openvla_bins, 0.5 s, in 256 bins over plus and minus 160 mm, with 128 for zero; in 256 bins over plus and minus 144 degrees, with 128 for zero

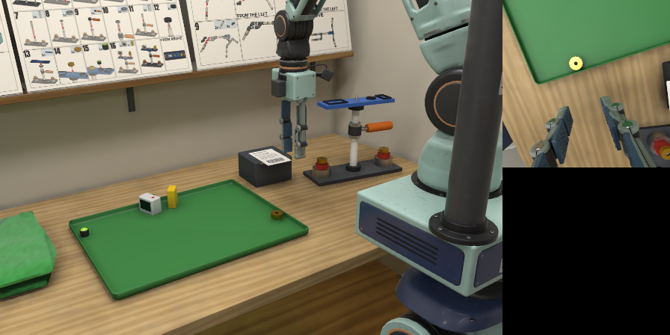R 101 -50 1194, 3 93 36, -49 -30 82, 43. Base. Camera 568, -2 -93 -36

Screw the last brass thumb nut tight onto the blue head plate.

102 209 134 128 127 127 79 128 128 128
